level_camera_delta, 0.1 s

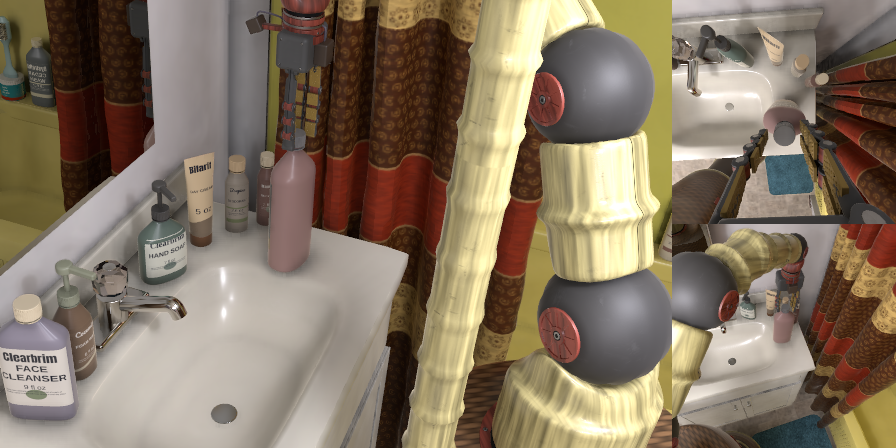R -18 635 1206, -1 100 0, 35 1 94, 52. Camera 901, 4 56 83, 100 -8 0

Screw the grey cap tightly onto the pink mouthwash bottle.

R500497500
